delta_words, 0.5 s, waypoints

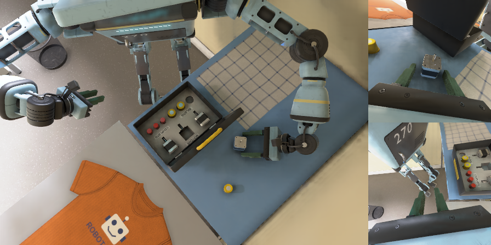R -356 845 392, 45 72 53, 76 -1 -64, 25. L 155 1007 255, -88 46 11, 13 0 99, 68. Base. Camera 1829, -7 94 32, 100 7 0

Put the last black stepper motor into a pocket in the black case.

R right 0 tipaway 0 L down 2 ccw 1 close 37 B500500500
